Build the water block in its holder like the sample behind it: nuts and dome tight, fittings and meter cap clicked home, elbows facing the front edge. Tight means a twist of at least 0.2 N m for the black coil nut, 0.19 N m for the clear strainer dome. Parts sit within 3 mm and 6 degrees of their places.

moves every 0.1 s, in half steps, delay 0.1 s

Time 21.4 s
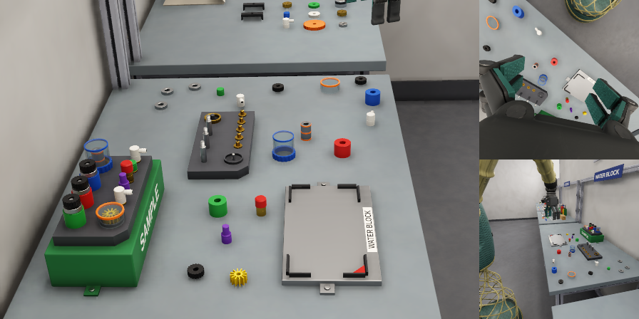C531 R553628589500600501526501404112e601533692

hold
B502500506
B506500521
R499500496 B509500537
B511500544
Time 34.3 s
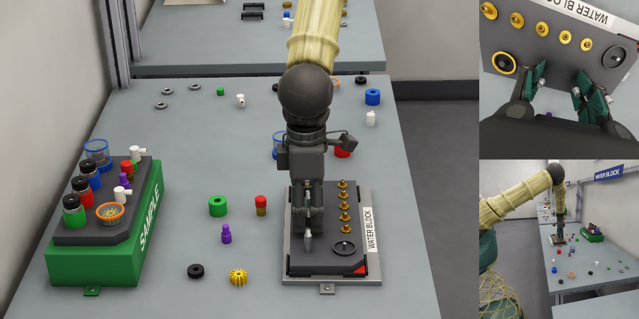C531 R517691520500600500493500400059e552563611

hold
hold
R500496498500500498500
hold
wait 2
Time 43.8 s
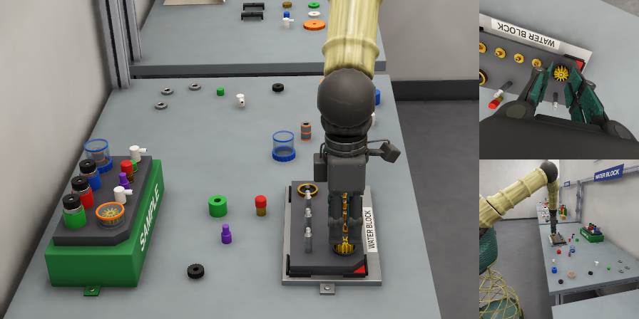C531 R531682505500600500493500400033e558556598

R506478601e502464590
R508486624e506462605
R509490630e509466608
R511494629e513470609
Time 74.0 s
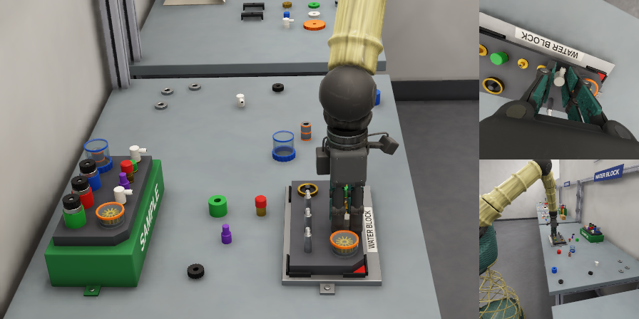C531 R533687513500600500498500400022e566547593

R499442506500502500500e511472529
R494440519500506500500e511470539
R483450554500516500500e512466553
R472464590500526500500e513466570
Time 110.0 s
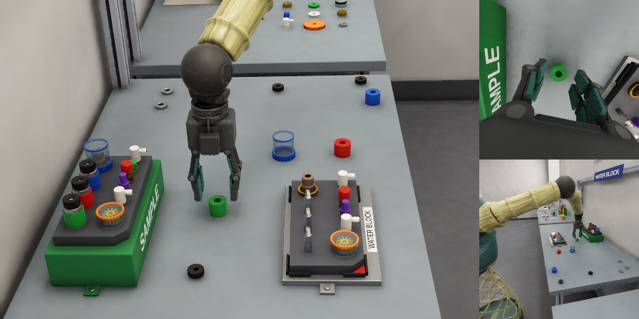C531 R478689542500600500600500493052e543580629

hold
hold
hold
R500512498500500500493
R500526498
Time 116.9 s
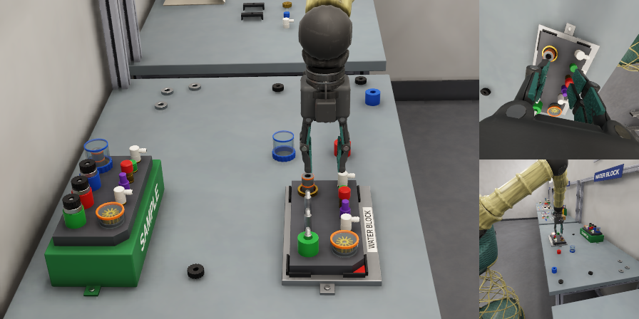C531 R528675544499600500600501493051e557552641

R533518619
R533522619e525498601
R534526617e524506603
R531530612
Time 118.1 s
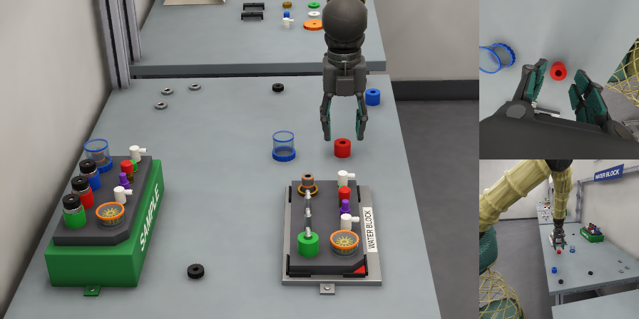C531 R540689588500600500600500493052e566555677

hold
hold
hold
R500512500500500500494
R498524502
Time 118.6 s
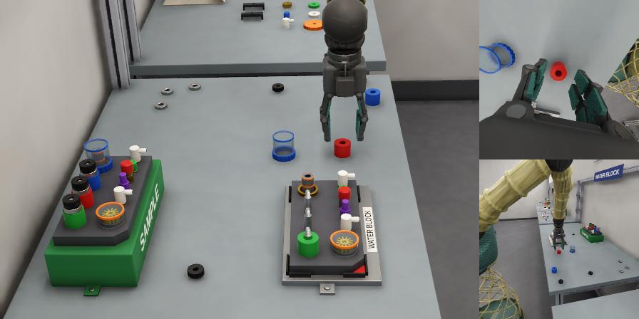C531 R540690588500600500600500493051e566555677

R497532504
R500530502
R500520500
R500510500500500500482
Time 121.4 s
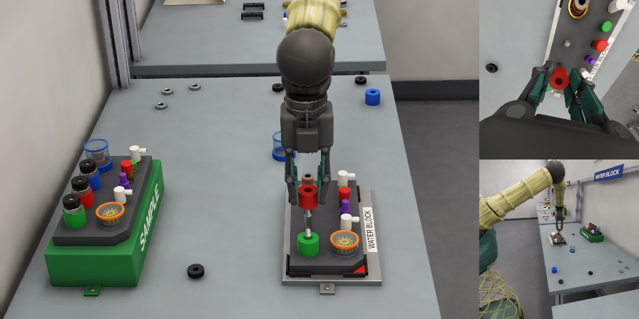C531 R517674513500600500600500494032e553561614

R500502502
hold
hold
hold
R502504502
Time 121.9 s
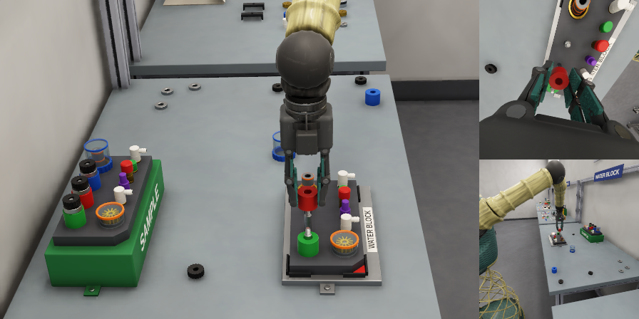C531 R517674513500600500600500494032e552561614

R501508504
R499514504
R500518502
R502526498
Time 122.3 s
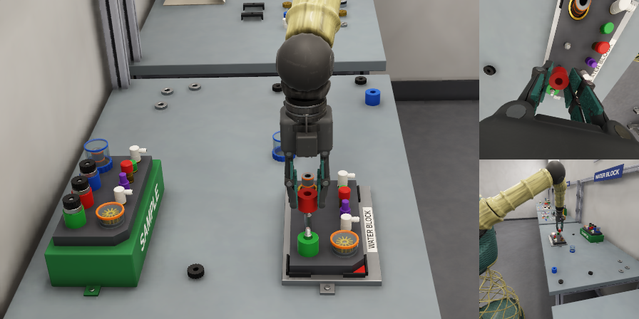C531 R517677514500600500600500494032e552562614

R502530498
R500532500
R500532500e491520496
R500532500
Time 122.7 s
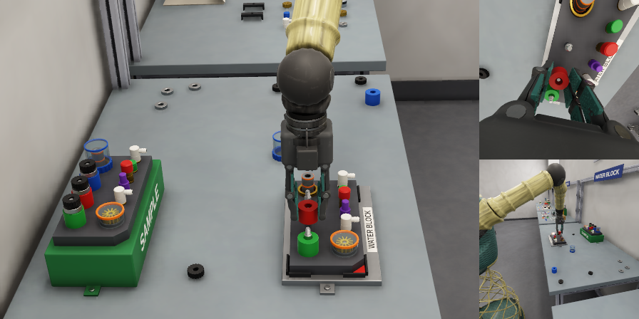C531 R517683514500600500600500494031e550566612

R500528500
R502516500
R502508500
hold
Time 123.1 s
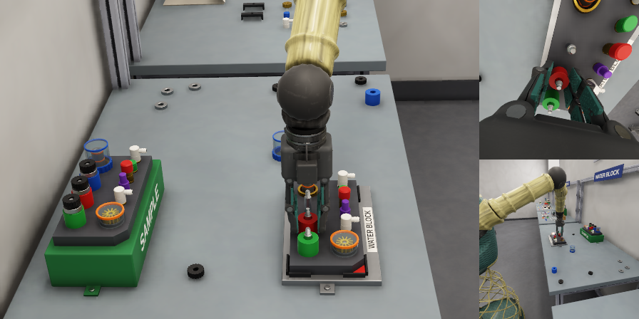C531 R517688514500600500600500494031e550567611

hold
R500500500
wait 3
R500500500500500500510
R500500500500500500508
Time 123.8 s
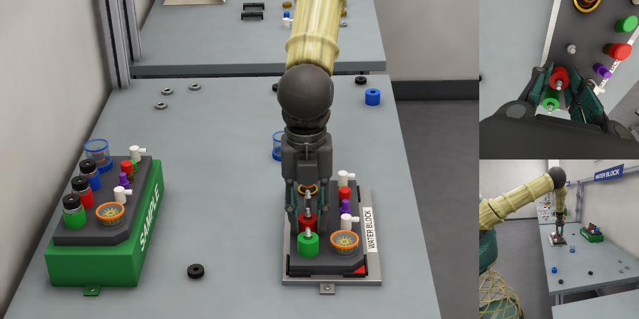C531 R517688514500600500600500494031e550567611

hold
hold
R500494498
R502478500
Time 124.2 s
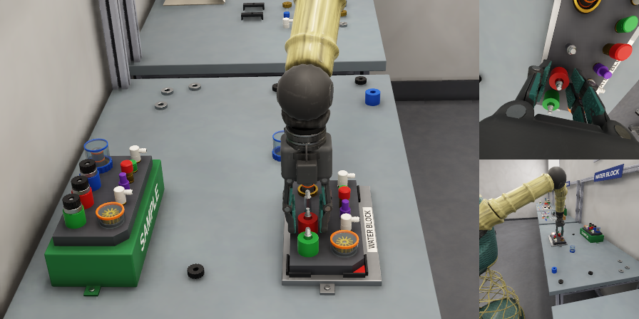C531 R517688514500600500600500494040e550567611

R502456502
R504434509
R511428529e516458542
R524442564e518456573
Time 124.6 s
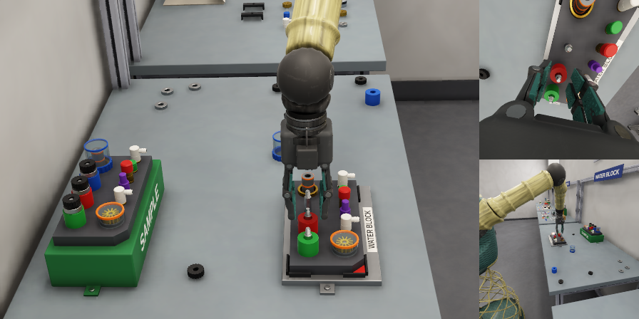C531 R518676516500600500600500494040e553560616

R536460597e522456594
R542476614e524460605
R544486617e525468609
R544496617e526476607
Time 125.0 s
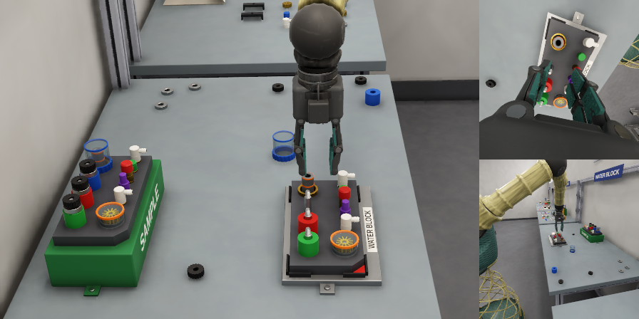C531 R525670536499600499600500494040e558551639

R544504619502500498512e530482608
R545508621e532488608
R545510621e535494609
R546510619e539498610
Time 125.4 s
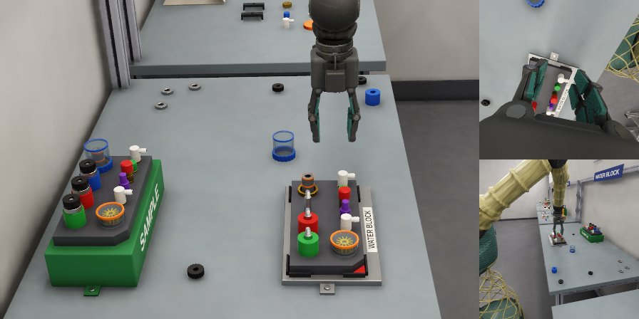C531 R534670563500600499600500494052e565548663

R546514619e541504610
R544516619e545512613
R544518619e551518614
R544518619e557526615
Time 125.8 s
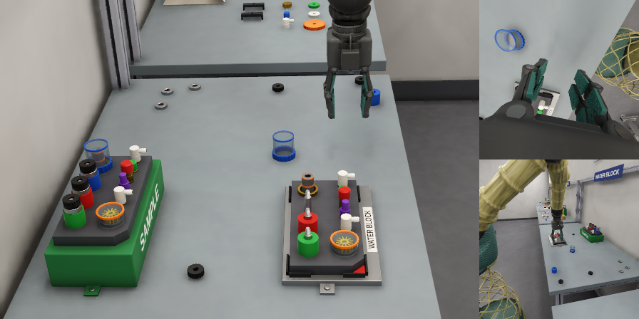C531 R544673589500600499600500494052e575551688

R544520619e564534619
R544522617e570544620
R541524612502500500500
R536522597
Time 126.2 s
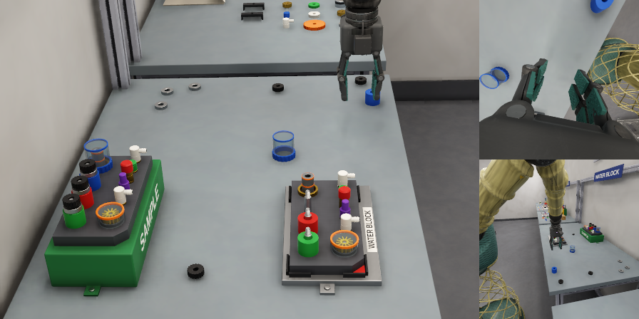C531 R554679617500600499600500494052e591561715

R532520584
R526520566e552480527
R519516549e532410462
R512508533e518388432
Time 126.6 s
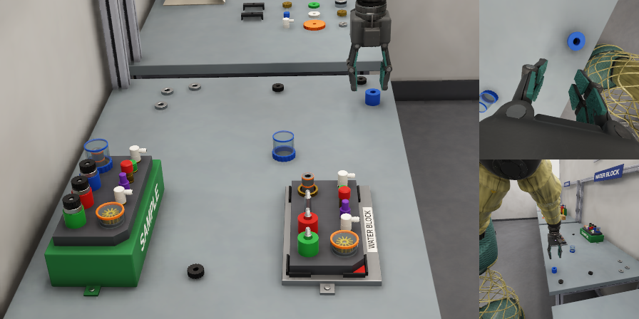C531 R559683632500600499600500494052e602557722

R511506525e513408435
R513508527e513430445
R510508531e513444456
R508512532e508456459
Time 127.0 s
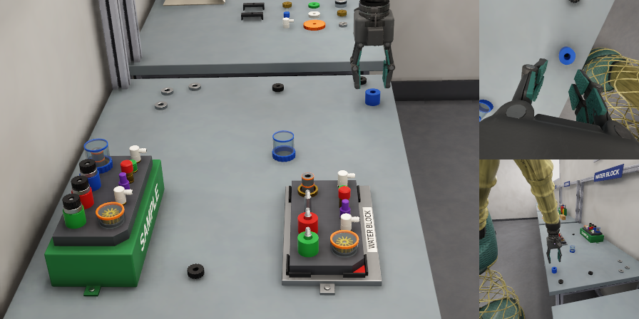C531 R562685638499600500600501494052e605540710

R509516528e500462457
R508516520e492468458
R506514509e485476460
R502510502e484484466
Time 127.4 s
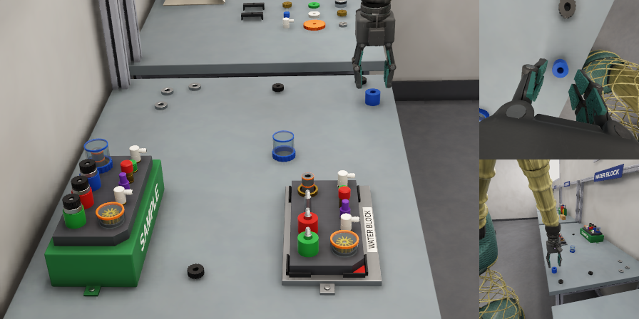C531 R563688643500600500600500494052e604534701

R500506500e488484469
Re494486476
hold
hold
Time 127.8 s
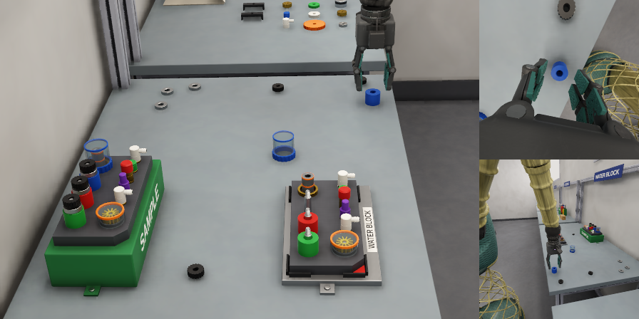C531 R563689643500600500600500494052e603531696

hold
hold
R500500498
hold
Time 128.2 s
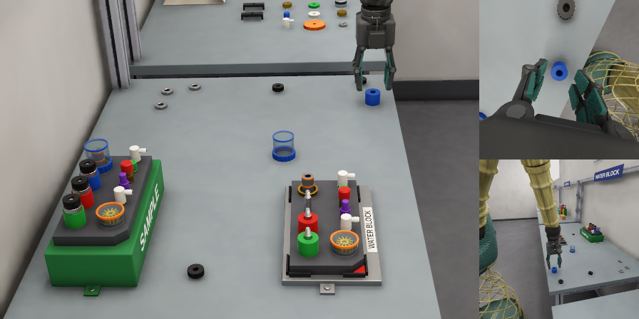C531 R563689644500600500600500494052e603531696

R500504500500500500493e494498491
R499516504e482496476
R499526504e469494459
R500528502e463494450
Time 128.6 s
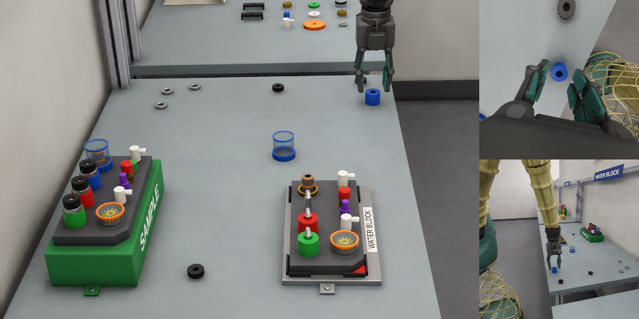C531 R563692644500600500600500494045e599530691

R500524500e469498463
R500516500e481502482
R502508500500500500483e491502494
Re498500500
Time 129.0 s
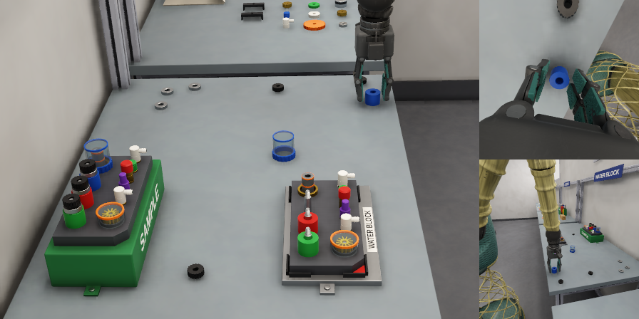C531 R563696644500600500600500494045e594531686

R500498498500498500500
hold
hold
R500500500500500500495
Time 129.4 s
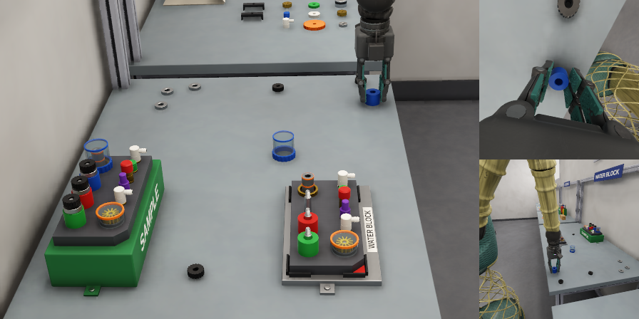C531 R563696644500600500600500495032e594531686

hold
hold
R497482485
R488464467
R476458436
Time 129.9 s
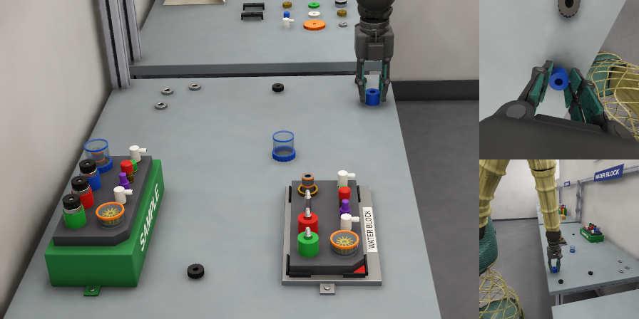C531 R562694642500600500600500495032e596529686

R463460407
R456464391
R455468387e463504452
R458470386
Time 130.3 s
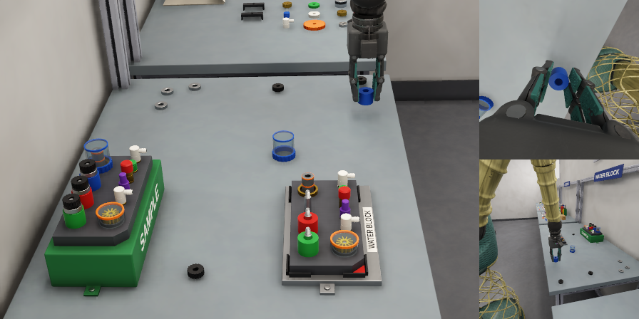C531 R554686622500600501600500495032e590528675

R456472385
R452476382
R452478382
R454478385498502500500e460514433
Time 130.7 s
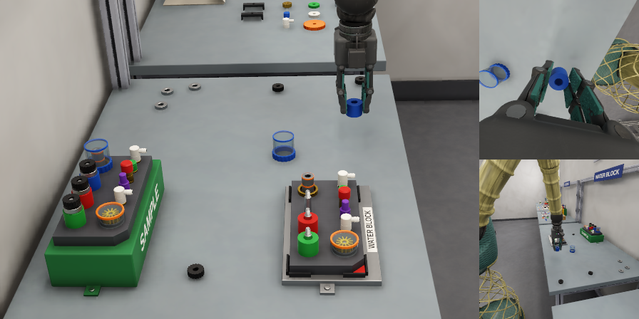C531 R545680597500600501600500495032e581529659

R454478385e463516431
R454480383e464518426
R454482383e467520422
R452484382e469522420
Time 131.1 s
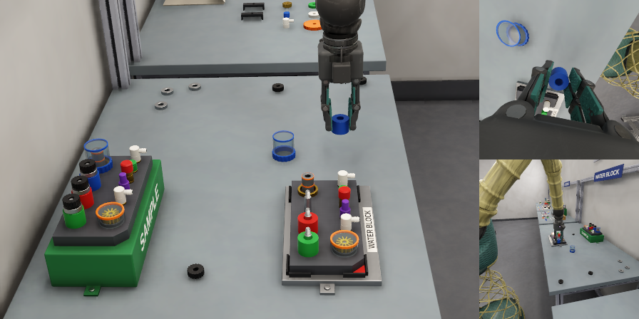C531 R535675571501600500600499494032e573533643

R452486382e469526420
R452488382e469528418
R454490385e474530417
R458494394e477532422
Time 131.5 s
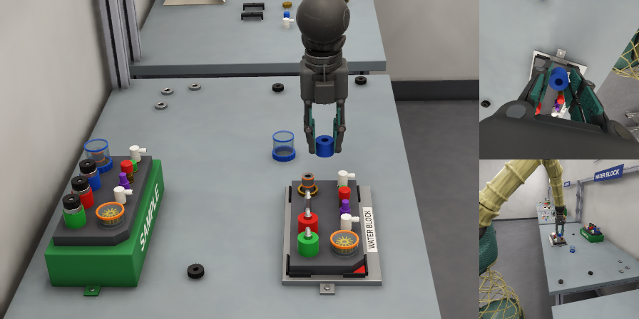C531 R525672545501600500600499494032e567539625

R463500409500502502500e479532433
R472506437
R483512462
R491512482
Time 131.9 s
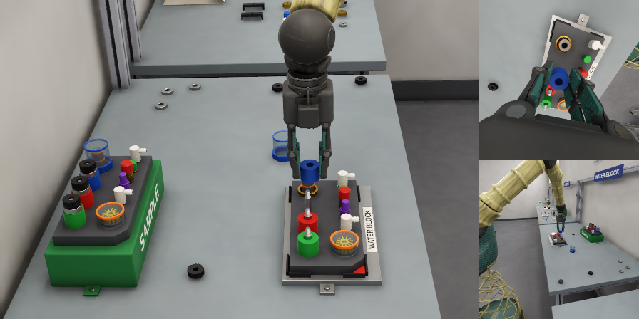C531 R518673528501600501600499493032e563545613

R499508496
R500504500
R500502502
hold
